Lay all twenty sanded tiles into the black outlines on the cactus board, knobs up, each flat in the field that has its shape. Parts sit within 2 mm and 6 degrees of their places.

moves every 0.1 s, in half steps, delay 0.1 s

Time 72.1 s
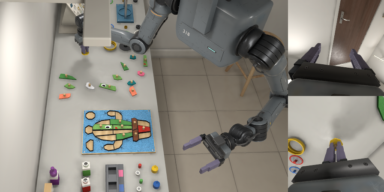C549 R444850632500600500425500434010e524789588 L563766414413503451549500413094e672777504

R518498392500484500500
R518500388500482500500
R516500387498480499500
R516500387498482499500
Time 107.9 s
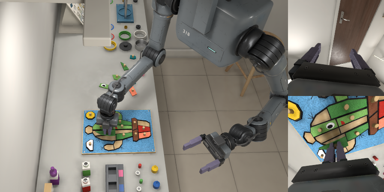C549 R485853497501600500600499491010e535791572 L563766414413503451549500413094e672777504

R499526502
hold
hold
R500500500
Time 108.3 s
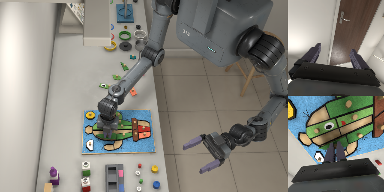C549 R485858497500600500600500490010e534791572 L563766414413503451549500413094e672777503

hold
R501504498
R501508498
R500508500
R500508500
R500508500
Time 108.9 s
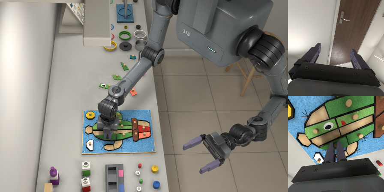C549 R485859497500600500600500490010e534791572 L563766414413503451549500413094e672777503

R500508500
R500506500
hold
hold
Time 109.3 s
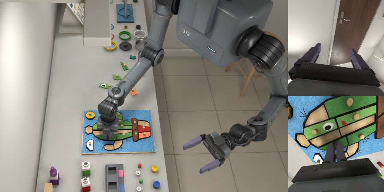C549 R485861497500600500600500490010e534791572 L563766414413503451549500413094e672777503

R500500500500500500510
hold
hold
hold
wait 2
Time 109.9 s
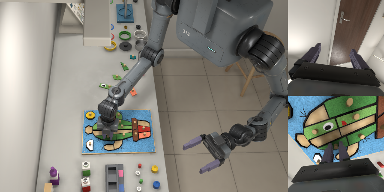C549 R485861497500600500600500490020e534791572 L563766414413503451549500413094e672777503

R500488500
R500464500
R499454508
R495464517
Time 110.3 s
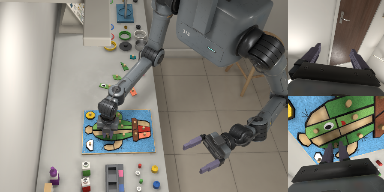C549 R485856497500600500600500490020e535791572 L563766414413503451549500413094e672777503

R487478536
R480486557
R473490578500498500500
R467496590
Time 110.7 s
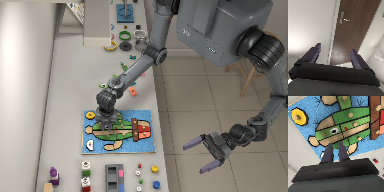C549 R482851507500600500600500491020e540791577 L563766413413503451549500413094e672777503

R465500596
R464502598
R464500598
R465500596500498500500
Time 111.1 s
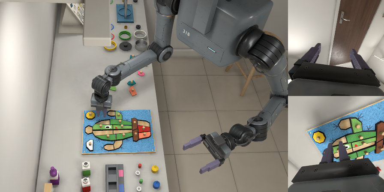C549 R474851528500600500600500491020e547791582 L563766414413503451549500413094e672777503

R466500594
R466500588
R473500571502500501500
R480500550
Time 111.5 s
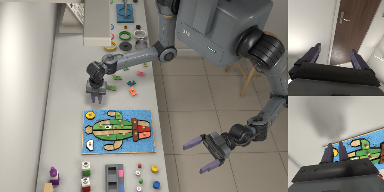C549 R467851548500600499600500492020e550791580 L563766414413503451549500413094e672777503

R487500529
R495500511
hold
hold
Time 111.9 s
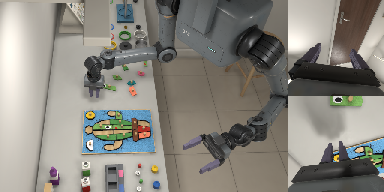C549 R465851554500600500600500492020e550791580 L563766414413503451549500413094e672777503

B500502497
B501506489
B503513477
B505521464
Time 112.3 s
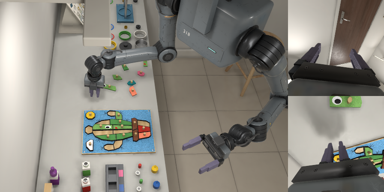C549 R466851555500600500599500490020e553791579 L561766413412503453547500412094e672777498

B507527453
B508532444
B509536437
B510539430
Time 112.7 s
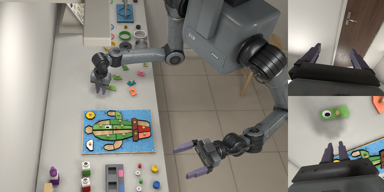C549 R475851562500600500597500475020e566791573 L548766408406503467533500406094e671777473

B511541426
B512543425
B512543425
B512541427
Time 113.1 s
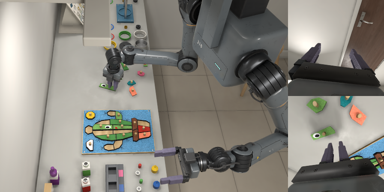C549 R489851570500600500590500456020e578791564 L530766404401503486514500401094e664777448

B511538431
B509535438
B507530446
B506525455
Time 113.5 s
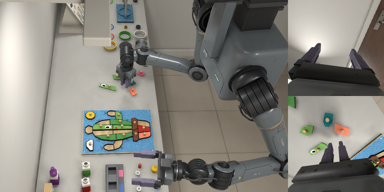C549 R507851575500600500577500437020e593791547 L508765404401503510490500400094e647777413

B505519466
B503513478
B501506490
hold
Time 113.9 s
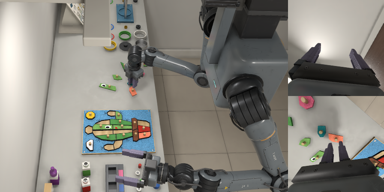C549 R513851576500600500572500430020e596791542 L499765405402503518482500402094e641777405

hold
hold
hold
hold
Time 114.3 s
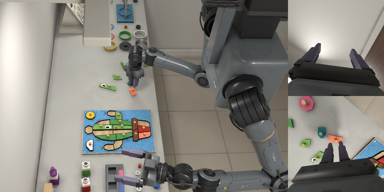C549 R514851576500600500571500430020e596791542 L499766406402503519481500402094e641777404

hold
R500520500
R498540499
R500544500
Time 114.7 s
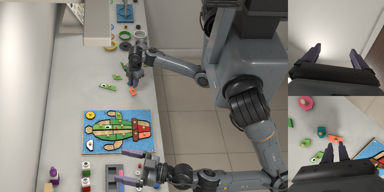C549 R514854576500600500571500430020e597791544 L499766406402503519481500402094e641777404

R500538500
R500532500
R501526498
R500514500
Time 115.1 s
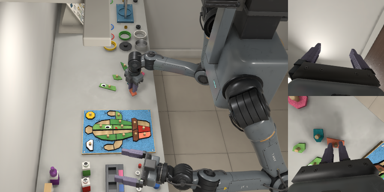C549 R514862576500600500571500430020e597791547 L499766406402503519481500402094e641777404

hold
R500500500
R500500500500500500479
hold
hold
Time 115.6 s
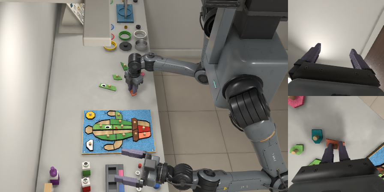C549 R514863576500600500571500430020e597791547 L499766406402503519481500402094e641777404

hold
hold
hold
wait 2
R500474500
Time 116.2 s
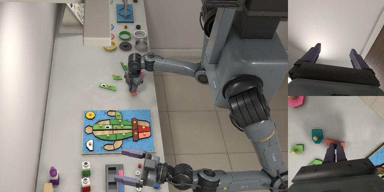C549 R514863576500600500571500430010e597791547 L499766406402503519481500402094e641777404

R501452498
R501450492500508500500
R503458482500518500500
R509466469500534500500
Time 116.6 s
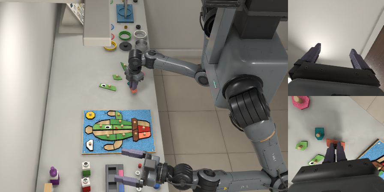C549 R514854575500600500568500427010e598791543 L499766406402503519481500402094e641777404

R512476457500548500500
R514488447500558500500
R515498441500566500500
R516502437498570499500
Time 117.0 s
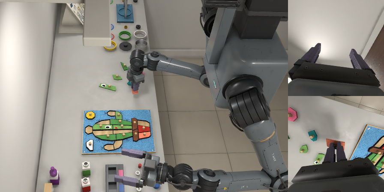C549 R517849565500600500536500407010e605790543 L499766406402503519481500402094e641777404

R516500437498570499500
R516500437500570500500
R515500439500570500500
R518500438500570500500
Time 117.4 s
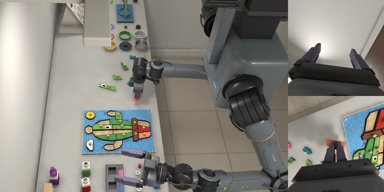C549 R520850551500600500483500401010e611788548 L499766406402503519481500402094e641777404

R516500437500570500500
R516500437500570500500
R516500437498570499500
R516500437498570499500
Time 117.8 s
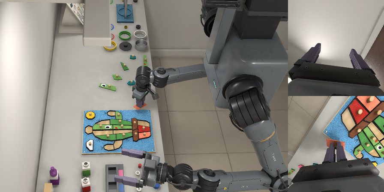C549 R524850537500600501435500424010e611788555 L499766406402503519481500402094e641777404

R515500439500570500500
R512504446500562500500
R511508455500550500500
R507512468500534500500
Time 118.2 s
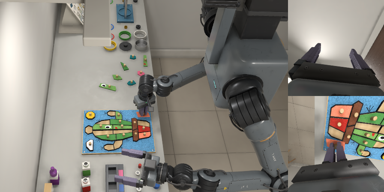C549 R527850525500600500407500464010e607789559 L499766406402503519481500402094e641777404

R505518483500520500500
R501530494
R501538498
R501526498
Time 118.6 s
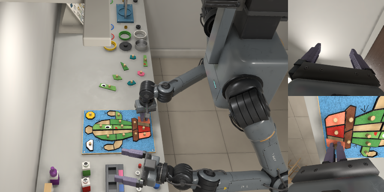C549 R528856521500600500403500476010e607789554 L499766406402503519481500402094e641777404

R500508500499500502500
hold
hold
R500504500
